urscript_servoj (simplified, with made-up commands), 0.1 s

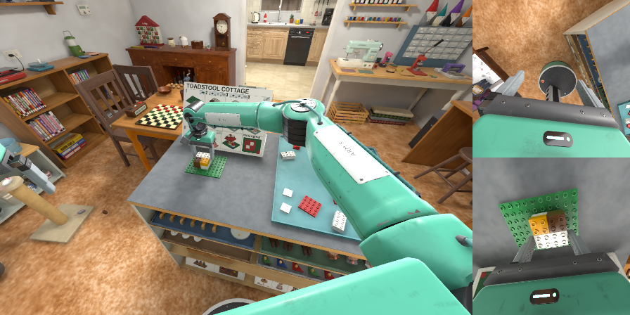R joints 91 6 -104 58 -82 79 -103, 718 2 45, 0 0 -100, 43 90 0, 70. L joints 110 77 -86 124 108 -107 73, 417 380 264, -1 0 -100, 39 -92 0, 110. Torso joints 624. Base. Camera 136 -16 560, 71 -16 -68, -22 -98 0
right: servoj([1.5858, 0.0984, -1.8138, 1.0066, -1.4321, 1.3733, -1.8038])
right: rq_move(92)
left: servoj([1.9237, 1.3462, -1.5024, 2.1709, 1.8778, -1.8653, 1.2720])
left: rq_move(0)
set_torso([0.624])
set_base([0.000, 0.000, 0.0000])

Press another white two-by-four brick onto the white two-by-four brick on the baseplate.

right: servoj([1.5851, 0.0972, -1.8139, 1.0046, -1.4316, 1.3742, -1.8046])
right: rq_move(77)
left: servoj([1.9232, 1.3467, -1.5026, 2.1722, 1.8774, -1.8647, 1.2724])
set_base([0.000, 0.000, -0.0004])
